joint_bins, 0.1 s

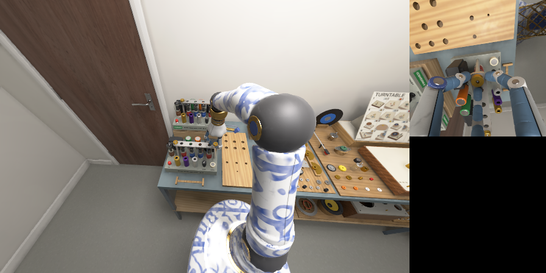R joints -18 18 -2 105 1 57 -125, 472 123 1061, 0 0 -100, -77 63 0, 32, tips 0 -24 147, 21 12 146, -21 12 147. Torso joints 590. Base. Head 3 48. Camera 19 156 1613, 67 4 -74, 5 -100 0

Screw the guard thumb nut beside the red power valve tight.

128 128 128 128 128 128 127 58 128 128 128 128 128 128 128 128 128 128 128 128 128 128 128
